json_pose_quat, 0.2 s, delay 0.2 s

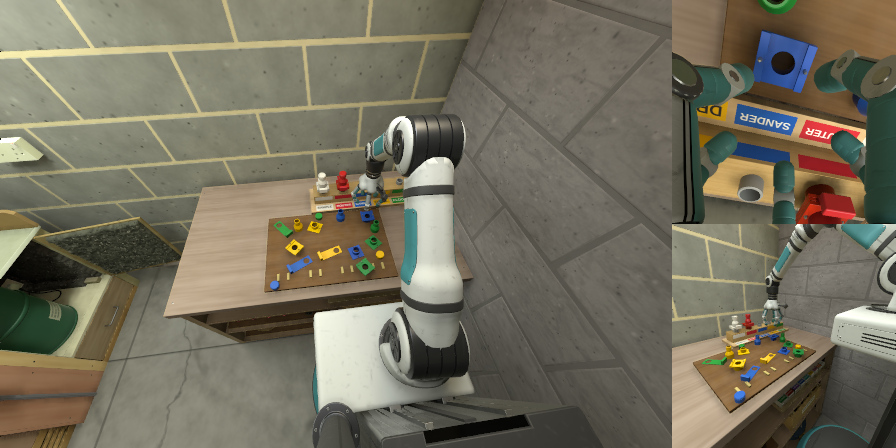R 653 -42 136, 0 1 -100, 61 80 1, 76, tips 0 -46 146, 44 -14 146, 27 37 146, -27 37 147, -44 -14 146. Base. Head -7 54. Camera 15 178 876, 58 -7 -81, -12 -99 0
{"arm": {"position": [0.653, -0.042, 0.136], "rotation": [0.001, 0.319, 0.948, 0.003], "gripper": 0.076, "thumb": [0.000, -0.046, 0.146], "index": [0.044, -0.014, 0.146], "middle": [0.027, 0.037, 0.146], "ring": [-0.027, 0.037, 0.147], "little": [-0.044, -0.014, 0.146]}, "base": [0.000, 0.000, 0.000], "head": [-0.120, 0.948]}

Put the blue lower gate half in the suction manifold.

{"arm": {"position": [0.639, -0.051, 0.088], "rotation": [0.001, 0.306, 0.952, 0.000], "index": [0.044, -0.015, 0.146], "middle": [0.027, 0.038, 0.146], "ring": [-0.027, 0.037, 0.146], "little": [-0.044, -0.015, 0.146]}}
